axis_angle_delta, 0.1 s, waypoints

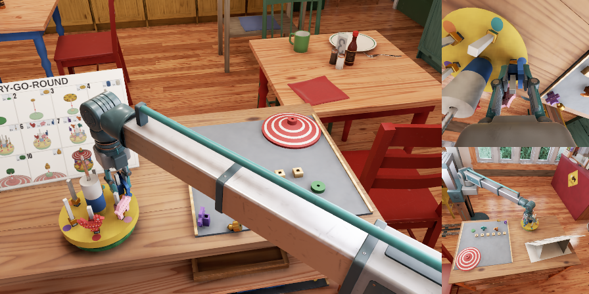R 664 -668 955, 0 -1 -100, -87 -49 0, 24. Base. Camera 526 73 1649, -13 -77 -63, -98 18 -1

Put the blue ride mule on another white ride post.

position: 0.0 0.0 -0.3; gripper: 1.4
base: 0.1 0.0 0.0
